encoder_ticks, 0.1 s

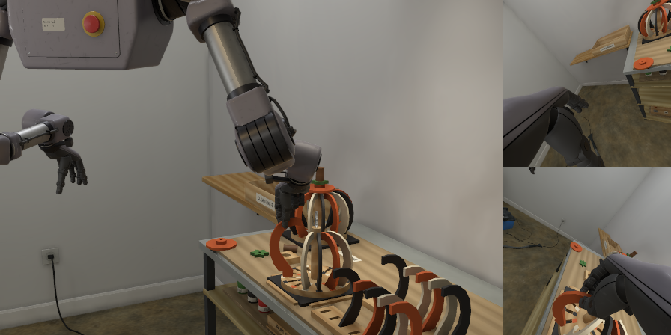R joints -32 29 116 41 -43 -24, 312 -326 222, 6 5 -100, 88 47 7, 2, tips 15 40 124, 21 57 125, 5 55 125, -12 42 56, -28 40 51. L joints -20 14 117 8 -59 7, 372 324 259, 0 0 -100, -100 0 0, 96, tips 15 12 123, 26 -105 124, 5 -106 125, -16 -106 122, -40 -102 103. Torso joints 789. Base. Camera -1172 -693 697, 93 28 -21, 29 -96 0
1689,2378,3365,2513,1562,1780,2,15,40,124,21,57,125,5,55,125,-12,42,56,-28,40,51,1817,2202,3379,2144,1375,2129,96,15,12,123,26,-105,124,5,-106,125,-16,-106,122,-40,-102,103,789,0,0,2048

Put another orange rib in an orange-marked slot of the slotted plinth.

1814,2445,3240,2801,1441,1444,0,19,73,107,20,40,118,5,38,116,-12,42,56,-27,40,51,1816,2203,3379,2145,1374,2129,96,15,12,123,26,-105,124,5,-106,125,-16,-106,122,-40,-102,103,789,0,0,2048
